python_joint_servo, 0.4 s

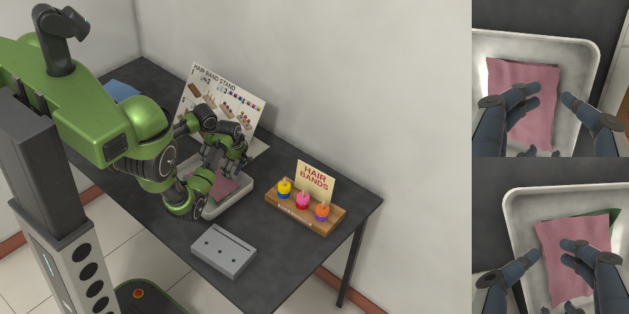R joints -19 18 85 -10 -77 -158, 569 -62 835, -23 1 -97, -97 5 23, 26, tips 0 -22 146, 12 21 147, -12 21 147. L joints -19 19 84 -8 -76 -163, 574 60 835, -22 1 -97, 97 -4 -22, 26, tips 0 22 146, 12 -21 147, -12 -21 147. Torso joints 635. Base. Camera -433 -984 2214, 54 49 -69, 67 -75 0
right.servo_j([-0.328, 0.313, 1.478, -0.170, -1.349, -2.764])
right.gripper.move(0.026)
right.move_thumb(0.000, -0.022, 0.146)
right.move_index(0.012, 0.021, 0.147)
right.move_middle(-0.012, 0.021, 0.147)
left.servo_j([-0.327, 0.325, 1.460, -0.137, -1.329, -2.851])
left.gripper.move(0.026)
left.move_thumb(0.000, 0.022, 0.146)
left.move_index(0.012, -0.021, 0.147)
left.move_middle(-0.012, -0.021, 0.147)
torso.move(0.635)
base.move(0.000, 0.000, 0.000)

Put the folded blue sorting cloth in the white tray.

right.servo_j([-0.356, 0.228, 1.652, -0.222, -1.344, -2.745])
right.gripper.move(0.029)
right.move_thumb(0.000, -0.023, 0.146)
right.move_index(0.012, 0.022, 0.147)
right.move_middle(-0.012, 0.022, 0.147)
left.servo_j([-0.350, 0.235, 1.643, -0.173, -1.318, -2.834])
left.gripper.move(0.029)
left.move_thumb(0.000, 0.024, 0.146)
left.move_index(0.012, -0.023, 0.147)
left.move_middle(-0.012, -0.023, 0.147)
